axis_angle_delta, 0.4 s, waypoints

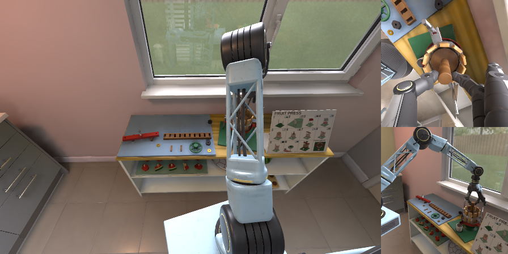R 694 -403 260, 0 -2 -100, 66 -75 1, 25, tips 0 -24 175, 30 105 172, 0 24 177, -30 95 176. Camera 17 180 918, 66 -19 -72, -28 -96 0

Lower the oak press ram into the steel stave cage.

position: 0.0 0.1 -3.8; rotation: -0.53 -0.79 0.30 0.1; gripper: 1.0; thumb: 0.0 2.2 -0.9; index: 0.0 0.4 -0.3; middle: 0.0 -3.4 -1.6; ring: 0.0 0.0 0.0
